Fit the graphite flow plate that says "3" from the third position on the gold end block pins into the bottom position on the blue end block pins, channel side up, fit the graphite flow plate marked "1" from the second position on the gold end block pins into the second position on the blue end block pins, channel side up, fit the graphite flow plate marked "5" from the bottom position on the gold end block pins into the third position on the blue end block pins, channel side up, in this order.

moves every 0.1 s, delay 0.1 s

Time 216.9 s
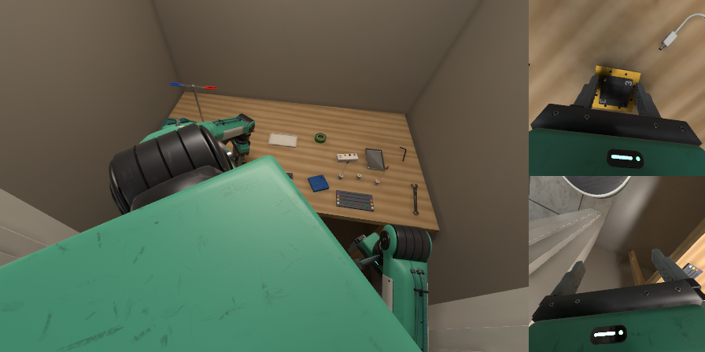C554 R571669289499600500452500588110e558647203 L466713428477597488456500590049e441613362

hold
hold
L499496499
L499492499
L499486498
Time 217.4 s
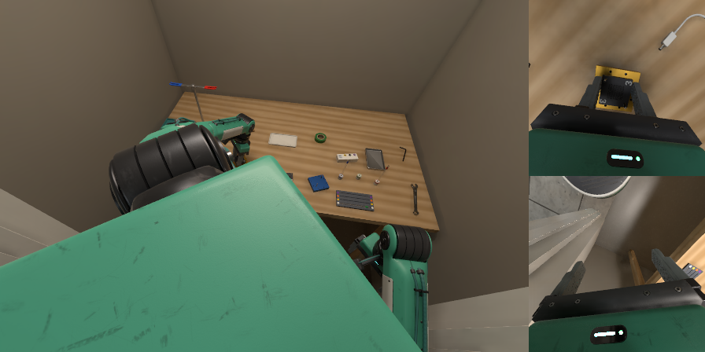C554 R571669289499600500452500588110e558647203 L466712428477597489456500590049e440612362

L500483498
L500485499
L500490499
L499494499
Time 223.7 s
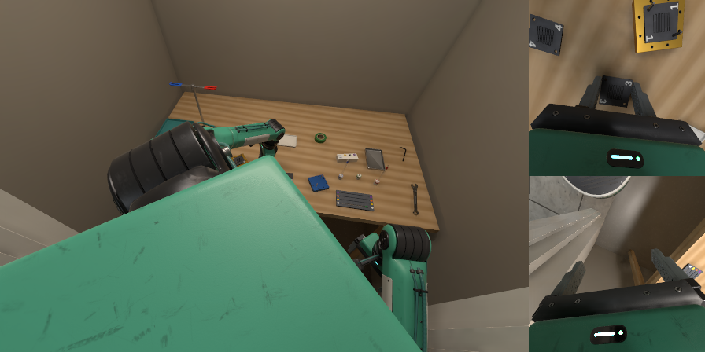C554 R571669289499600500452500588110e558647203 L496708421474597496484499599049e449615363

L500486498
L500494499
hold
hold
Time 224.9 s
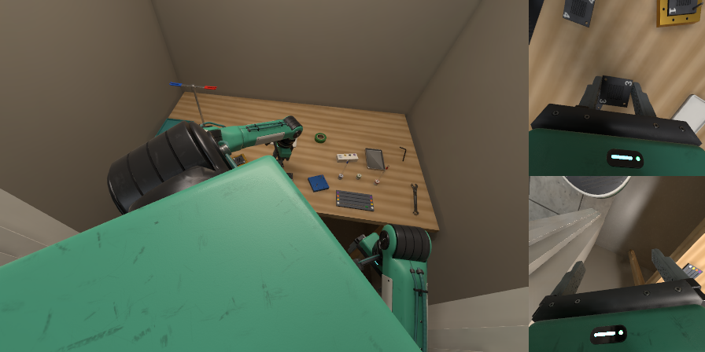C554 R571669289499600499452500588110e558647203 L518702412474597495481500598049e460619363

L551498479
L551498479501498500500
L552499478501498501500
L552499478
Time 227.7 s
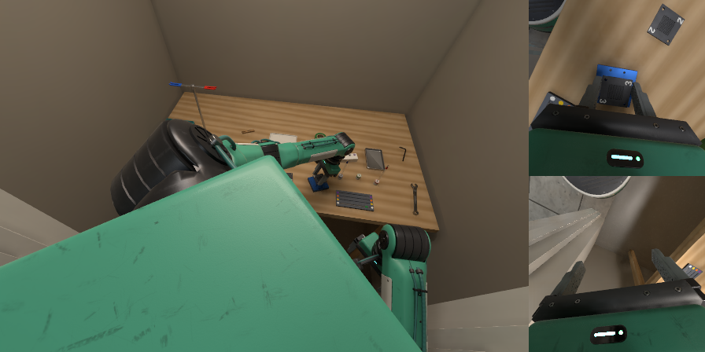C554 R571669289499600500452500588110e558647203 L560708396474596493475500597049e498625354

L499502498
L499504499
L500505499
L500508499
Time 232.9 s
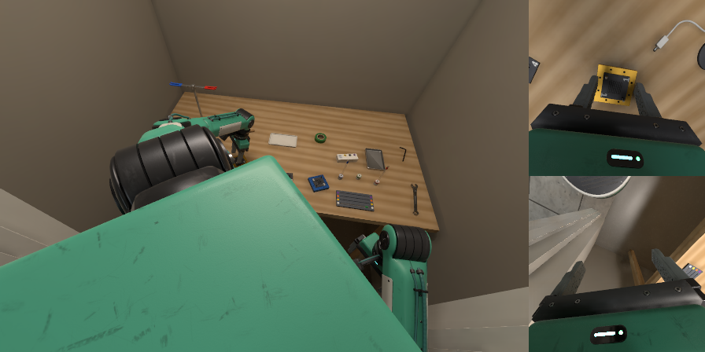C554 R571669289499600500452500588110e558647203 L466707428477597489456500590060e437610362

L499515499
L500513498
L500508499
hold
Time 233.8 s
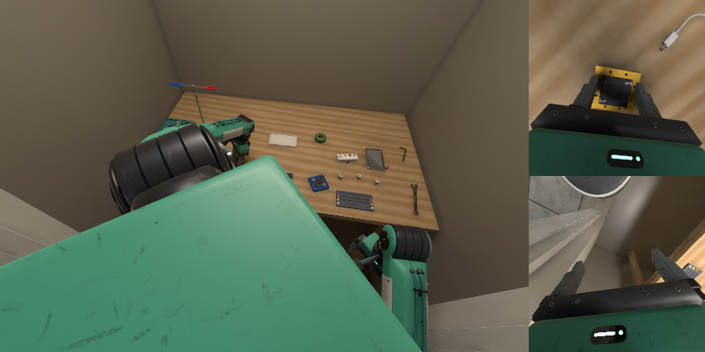C554 R571669289499600500452500588110e558647203 L466714428477597489456500590060e441614361

hold
hold
hold
L500497499
L500494499
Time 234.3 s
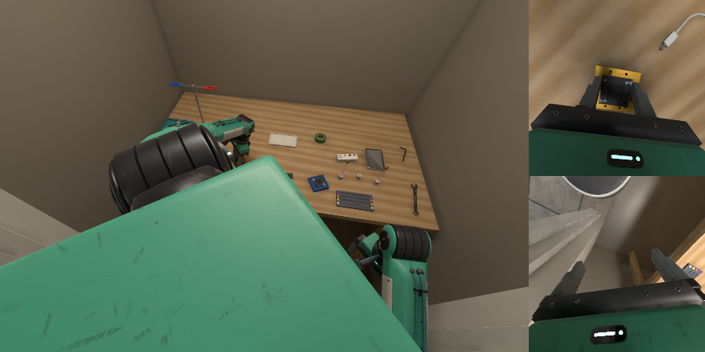C554 R571669289499600500452500588110e558647203 L466713428477597489456500590049e442614362

L499488499
L499483498
L499482498
L499486498
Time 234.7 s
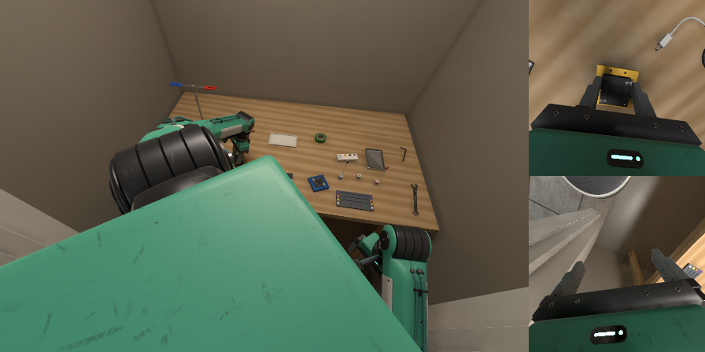C554 R571669289499600500452500588110e558647203 L466708428477597489456499590049e437610362

L500491498
hold
hold
hold
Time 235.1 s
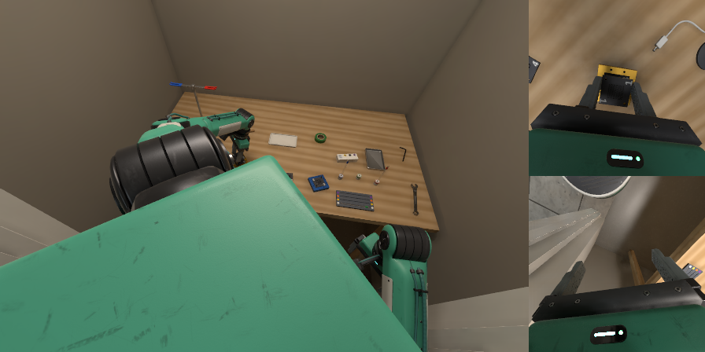C554 R571669289499600500452500588110e558647203 L466706428477597489456500590049e436609362

L505493497
L513488494500501500500
L525488490500502500500
L536493486500502500500
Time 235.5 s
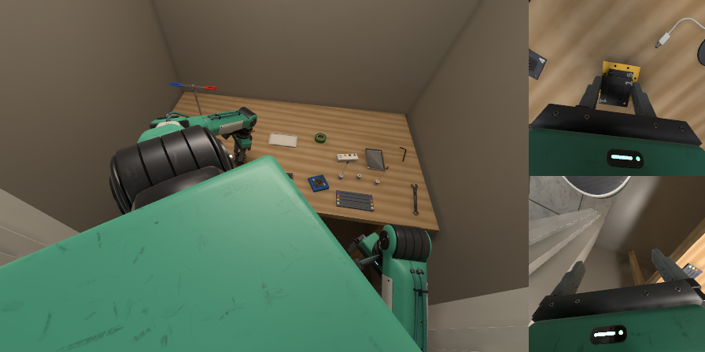C554 R571669289499600500452500588110e559647203 L472703426477597489457500590049e436609363

L545496483500503500500
L549498482500503500500
L550499482500503500500
L550499482500503500500
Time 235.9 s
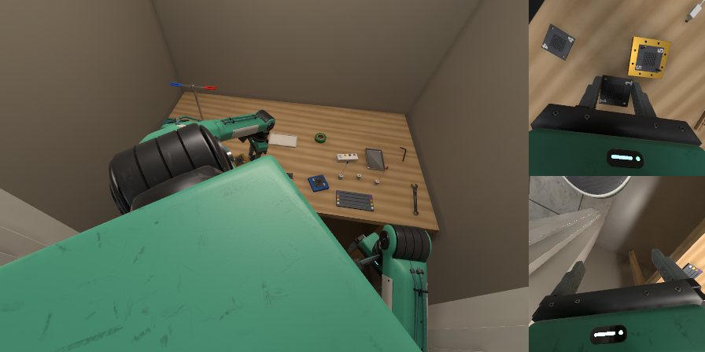C554 R571669289499600499452500588110e558647203 L492702419476597490461499592049e444614363

L551498482500503500500
L551498482500504499500
L550499482500504499500
L549499481500503500500
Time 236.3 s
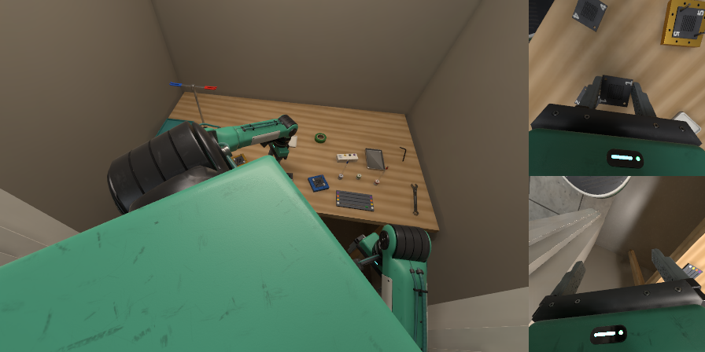C554 R571669289499600499452500588110e558647203 L513702412476597491466500594049e457619362

L550498481500503500500
L550498482500503500500
L550499482501503500500
L550499482501503500500
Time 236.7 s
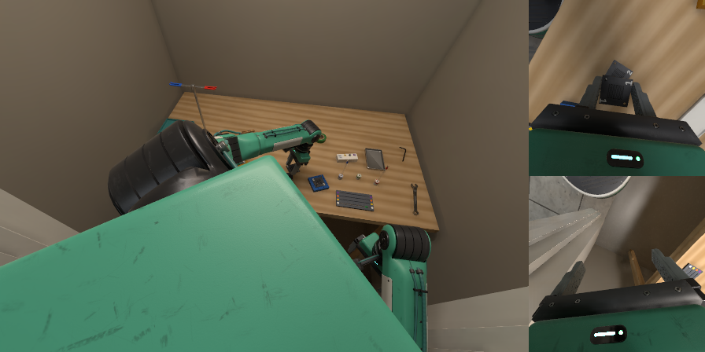C554 R571669289499600500452500588110e558647203 L535702404475597493470500595049e473623360

L549498482500503500500
L547499483500503500500
L540504485500503500500
L530508488
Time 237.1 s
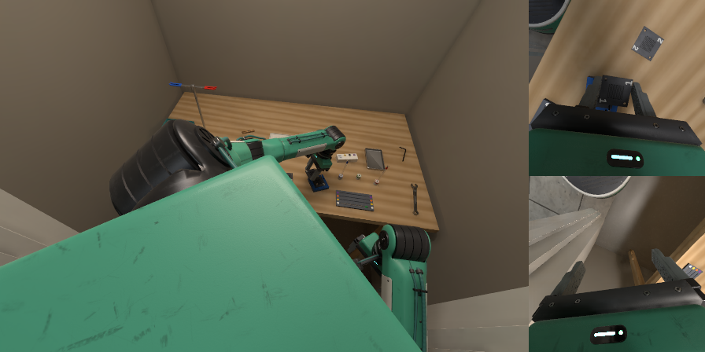C554 R571669289499600500452500588110e558647203 L555703397474596493474500597049e491625356

L517508492501501499500
L507506496501501499500
L501504498
hold
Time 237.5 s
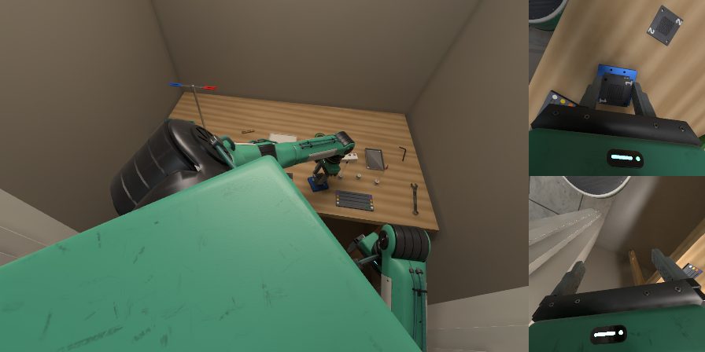C554 R571669289499600500452500588110e558647203 L560707396475597494475500597049e496625354

hold
hold
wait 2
L499500499
L499501499500500501500
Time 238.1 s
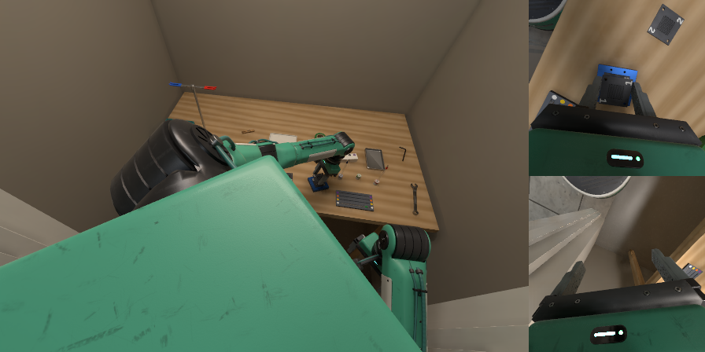C554 R571669289499600500452500588110e558647203 L559707396475597494475500597049e496625354

L500502499
L500501499
L499501498
L499502498
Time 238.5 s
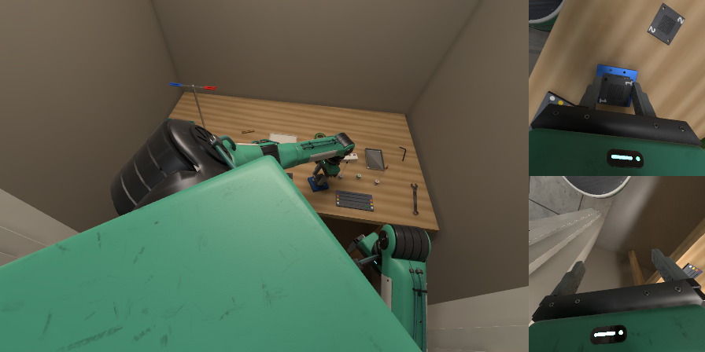C554 R571669289499600500452500588110e558647203 L559708396474596494475499597049e497625354

L500503498
L500504499
L500507499
L499509499
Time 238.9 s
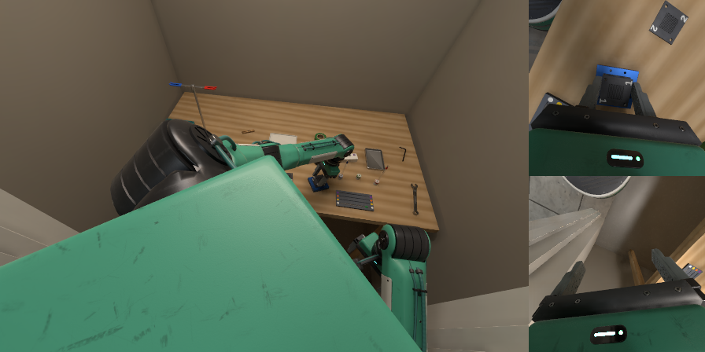C554 R571669289499600500452500588110e558647203 L560711396474596494475500597049e499625353

L499507499
L499503499
hold
L500499498
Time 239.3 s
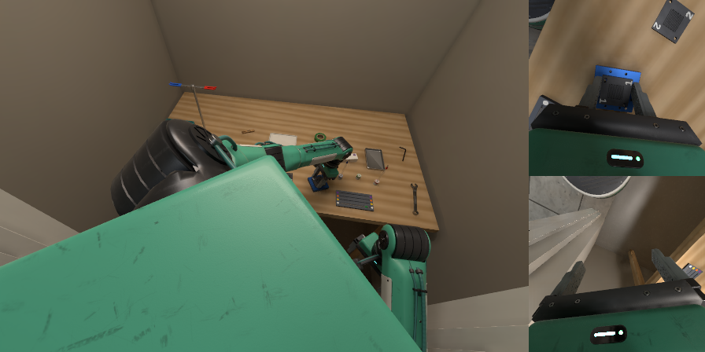C554 R571669289499600500452500588110e558647203 L559714396474596494475499597049e501625352

hold
hold
L500498499500500500511
hold
L499498498
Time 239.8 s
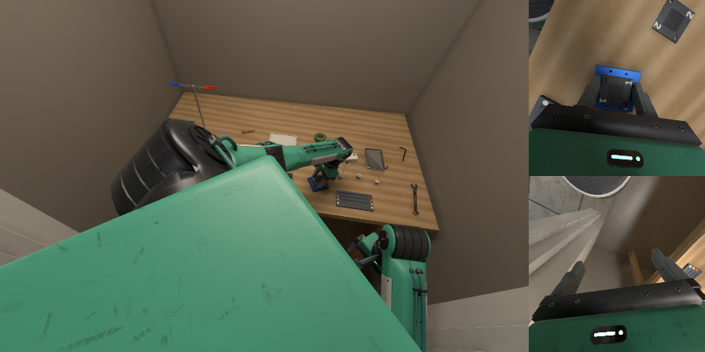C554 R571669289499600500452500588110e558647203 L560714396474596494475499597060e501625352

hold
L499497499
L500492499
L499485499
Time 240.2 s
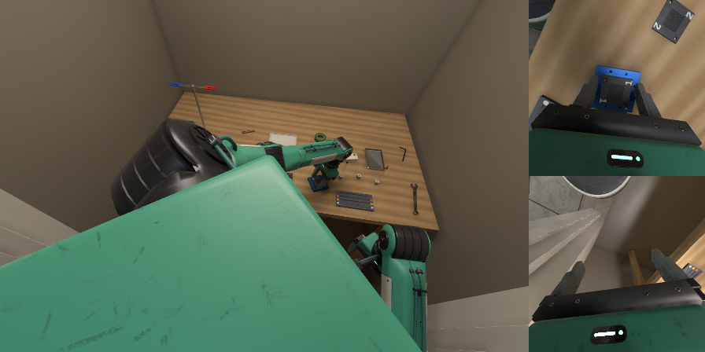C554 R571669289499600500452500588110e558647203 L560712396474596494475499597060e500625352

L496477499
L492473501
L482479504500499500500
L470489508500498500500
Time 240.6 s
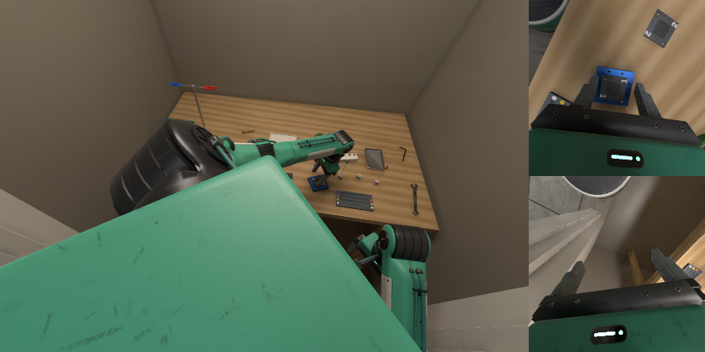C554 R571669289499600500452500588110e558647203 L556703397474596494475499597060e492625356

L458496512499497500500
L451498516499497500500e461495511
L447499517500496500500
L447499516500496500500
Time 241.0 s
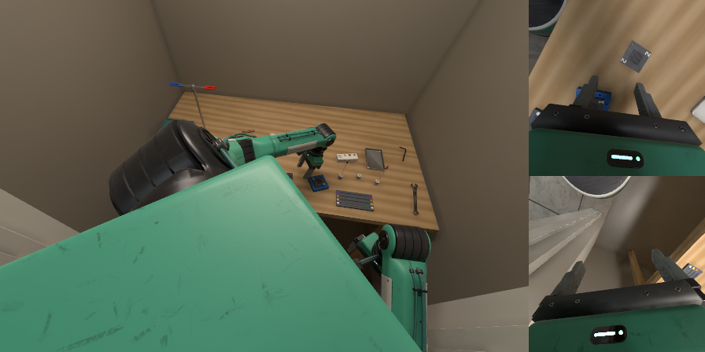C554 R571669289499600499452500588110e558647203 L537702404475596493470500595060e474623360

L447499515500497500500
L447499516500497500500
L448499516500497500500
L448498516500496500500
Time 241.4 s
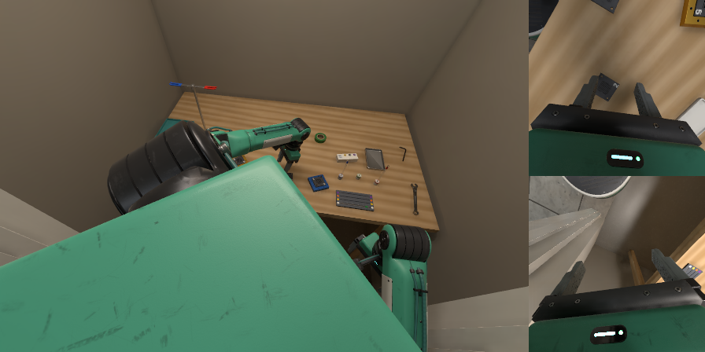C554 R571668289499600500452500588110e558647203 L514702411475597491466500594060e457619362

L447499516500496500500
L447499516500497500500
L447499516500497500500
L447498517500497500500
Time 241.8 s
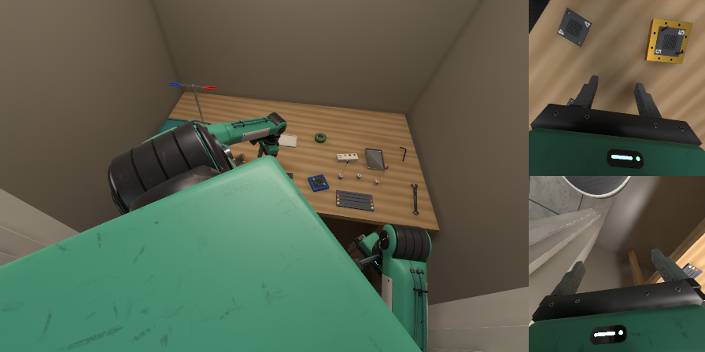C554 R571668289499600500452500588110e558647203 L492702419476597490461500592060e444613363

L448498516500497500500
L450499515500497500500
L457501513500497500500
L466504510
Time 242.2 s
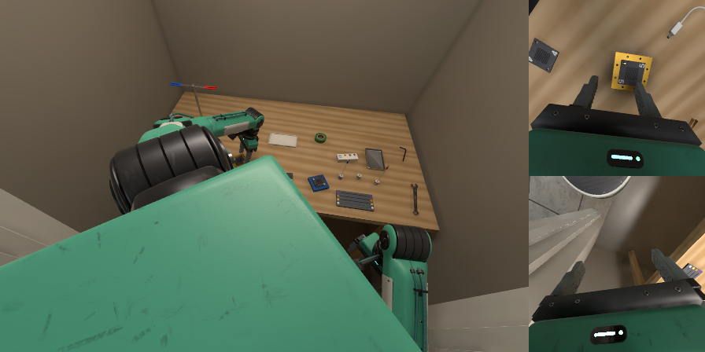C554 R571668289499600500452500588110e559647203 L471703426477597488457501590060e436608363

L480506505501499500500
L491507501
hold
L499500498
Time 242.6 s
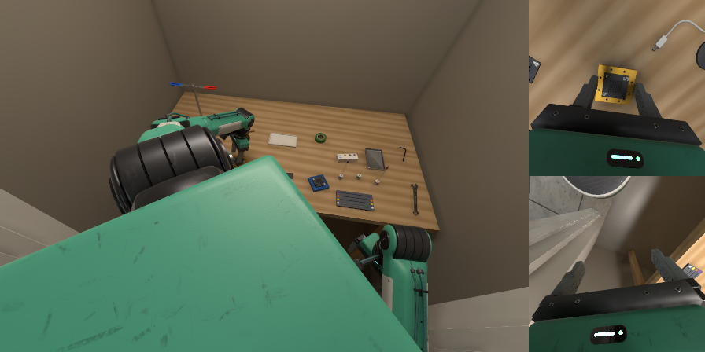C554 R571669289499600500452500588110e558647203 L466706428477597489456500590060e436609363

hold
hold
hold
L500502500500499500500
L500507500
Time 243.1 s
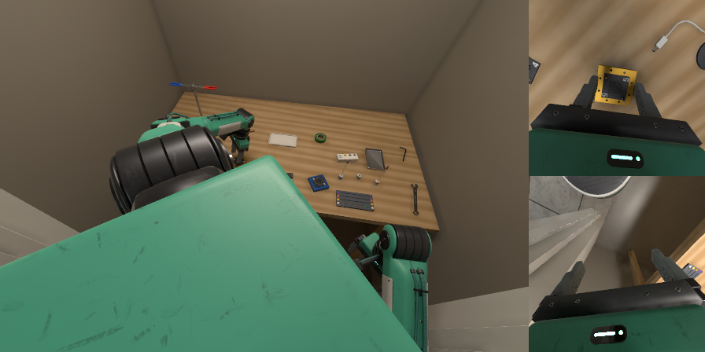C554 R571669289499600500452500588110e558647203 L466706428477597489456500590060e437609363

L500513499
L500517499
L500515498
L500509499
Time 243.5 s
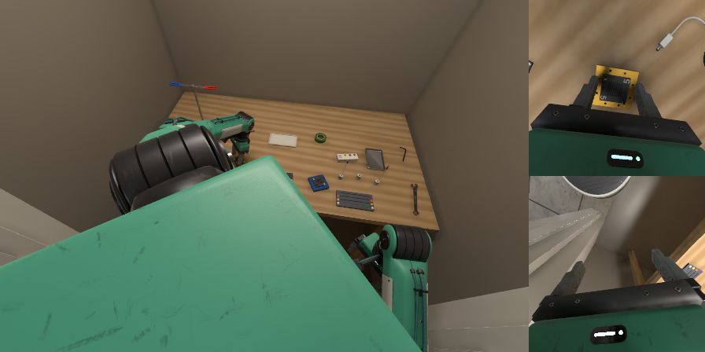C554 R571669289499600500452500588110e558647203 L466712428477597488455500589060e442613362

L499504499
hold
hold
hold
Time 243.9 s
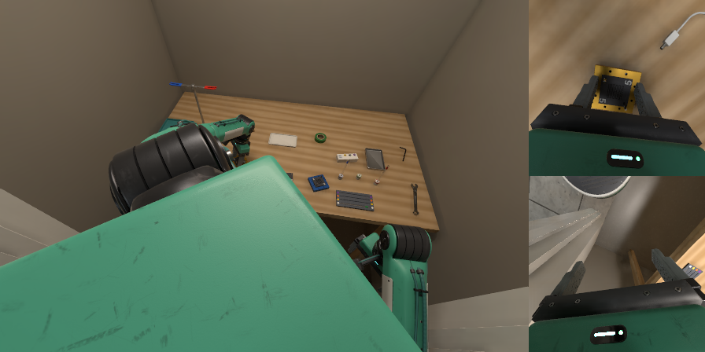C554 R571669289499600500452500588110e558647203 L466714428477597489455500590060e443614362

hold
L499499498500500500478
hold
hold
hold
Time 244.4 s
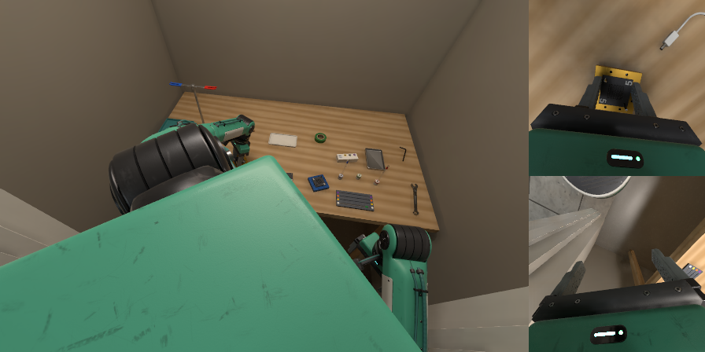C554 R571669289499600500452500588110e558647203 L466714428477597489455500590049e443614362

L500497499
L500494499
L500487499
L500480498
L499479498
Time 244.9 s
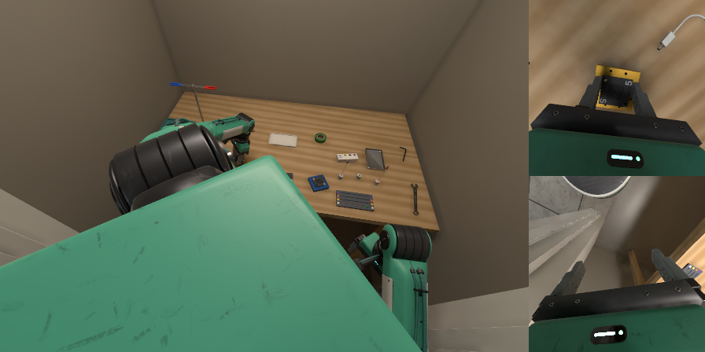C554 R571668289499600499452500588110e558647203 L466710428477597489456500590049e439612362

L499484498
L500491498
hold
L500498499
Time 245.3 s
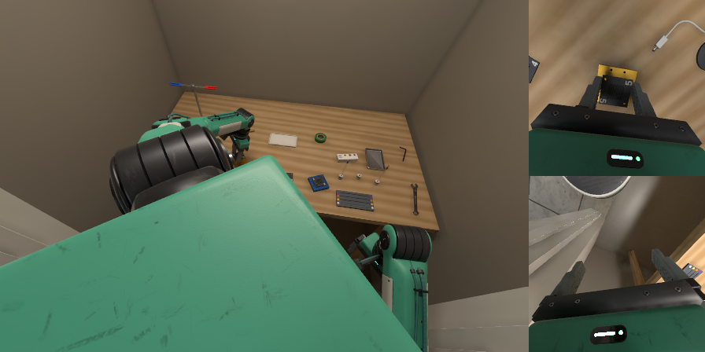C554 R571669289499600500452500588110e558647203 L466706428477597489455500590049e437609363

hold
hold
L505493496
L513488494
L525489490500501500500
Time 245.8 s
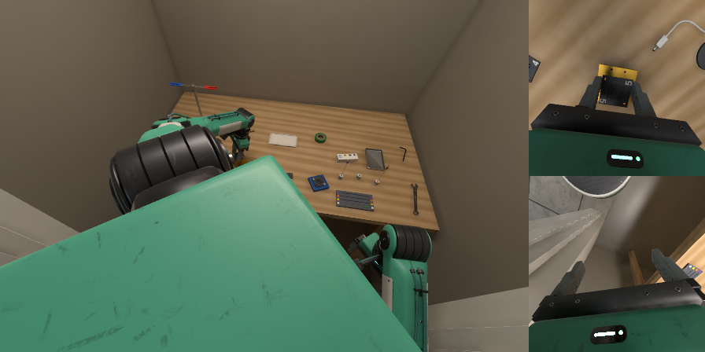C554 R571668289499600500452500588110e558647203 L468704427477597489455500590049e436608363

L536494486500502500500
L545497483500503500500
L549498483500503500500
L550499482500503500500
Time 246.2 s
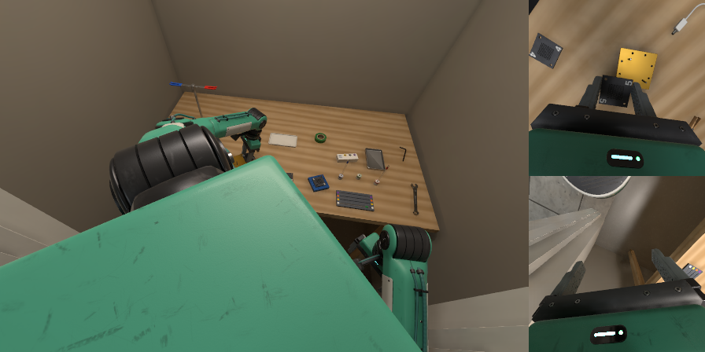C554 R571669289499600499452500588110e558647203 L484702422476597489458500591049e442612363

L550499482500504499500
L551498481500504499500
L550498481500503500500
L550498482500503500500
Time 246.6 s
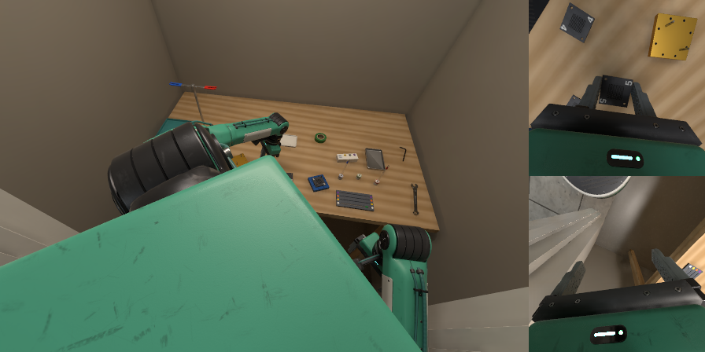C554 R571668289499600499452500588110e558647203 L505702415476597491463500593049e453618362

L550499482499503500500
L550499482499503500500
L550499482500503500500
L550498481501503500500
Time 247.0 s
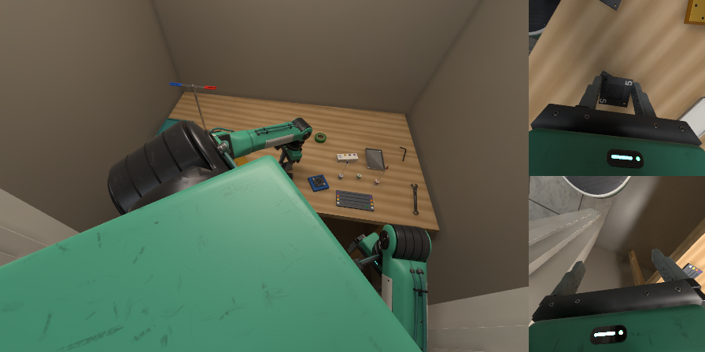C554 R571669289499600499452500588110e558647203 L527702407476596490467501595049e469623360

L549498481500503500500
L549498482500503500500
L548499483500503499500
L540503485500503499500
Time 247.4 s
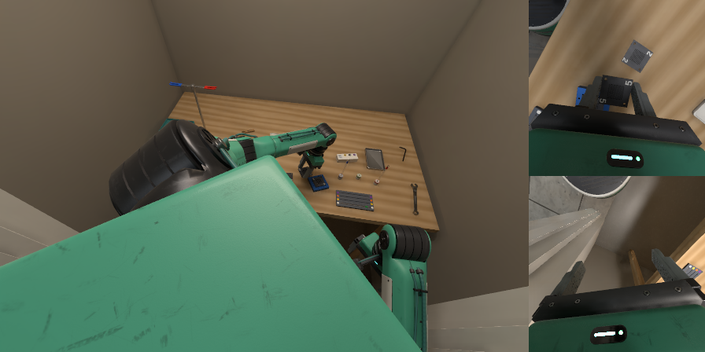C554 R571669289499600500452500588110e558647203 L548702400475596491471501596049e487624357

L530508488
L517509493501501500500
L506507496501501500500
L501503498
